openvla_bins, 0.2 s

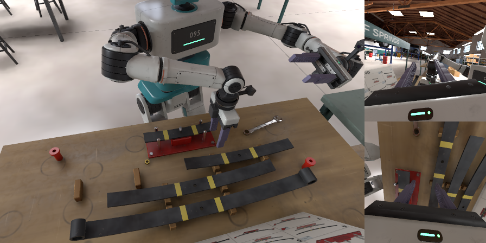R 127 53 803, -4 65 76, 24 74 -63, 66. L 333 -149 610, -87 13 -48, -33 -86 38, 62. Base. Camera 743, 3 -66 -75

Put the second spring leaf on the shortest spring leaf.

163 141 123 129 129 130 132 128 128 128 128 128 128 125 128 128 128
